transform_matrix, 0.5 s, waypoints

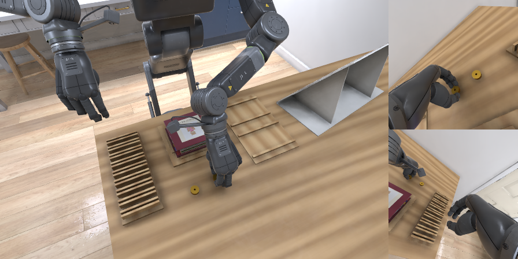R 422 -289 197, 0 0 -100, 100 1 0, 10, tips 15 34 124, 24 59 125, 7 59 125, -10 40 66, -22 39 60. L 589 -40 12, 2 0 -100, -100 -9 -2, 17, tips 15 -31 124, 24 -62 125, 7 -63 125, -10 -40 59, -20 -38 55. Base. Camera 814 -179 556, -59 19 -79, 31 95 0
right matrix: -0.011 1.000 -0.001 0.422 1.000 0.011 0.002 -0.289 0.002 -0.001 -1.000 0.197; gripper: 0.010; thumb: 0.015 0.034 0.124; index: 0.024 0.059 0.125; middle: 0.007 0.059 0.125; ring: -0.010 0.040 0.066; little: -0.022 0.039 0.060
left matrix: 0.089 -0.996 0.019 0.589 -0.996 -0.089 0.004 -0.040 -0.002 -0.020 -1.000 0.012; gripper: 0.017; thumb: 0.015 -0.031 0.124; index: 0.024 -0.062 0.125; middle: 0.007 -0.063 0.125; ring: -0.010 -0.040 0.059; little: -0.020 -0.038 0.055
base: 0.000 0.000 0.000

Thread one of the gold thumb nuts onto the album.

right thumb: 0.016 0.034 0.125; middle: 0.007 0.060 0.125; little: -0.021 0.039 0.059
left matrix: 0.089 -0.996 0.020 0.554 -0.996 -0.089 0.004 -0.011 -0.002 -0.021 -1.000 0.085; gripper: 0.002; thumb: 0.015 -0.039 0.122; index: 0.023 -0.059 0.123; middle: 0.006 -0.057 0.123; little: -0.020 -0.037 0.056
